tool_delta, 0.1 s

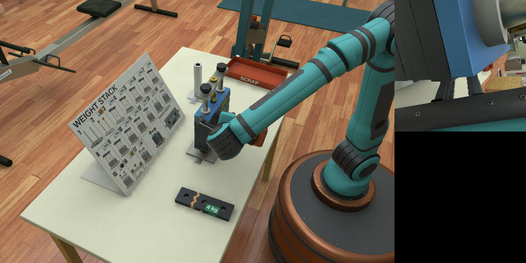R 87 793 842, 5 47 88, 22 -87 45, 21. Base. Camera 914, 0 71 71, 100 0 0

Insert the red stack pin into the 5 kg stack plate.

R505500502500500500497 B500500500
